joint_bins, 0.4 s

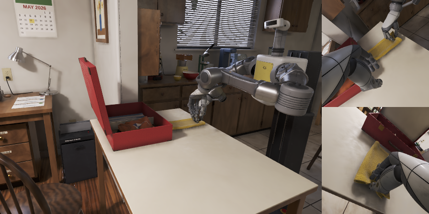R joints 56 40 -86 132 14 -81 86, 493 -9 19, 7 3 -100, 92 39 8, 7, tips 16 35 135, 25 58 136, 6 59 135, -11 58 132. L joints 48 75 -41 127 93 -64 -8, 542 248 158, -2 7 -100, -39 92 7, 30, tips 15 -27 134, 25 -74 135, 6 -74 135, -12 -74 132. Torso joints 651. Base. Camera 749 1310 522, -1 -95 -30, -100 0 3

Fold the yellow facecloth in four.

128 128 128 128 128 128 128 0 127 125 127 128 127 128 128 123 128 128 125 128 128 128 128 128 128 128 128 75 128 128 128 128 128 128 128 128 128 128 128 128 128 128 128 128
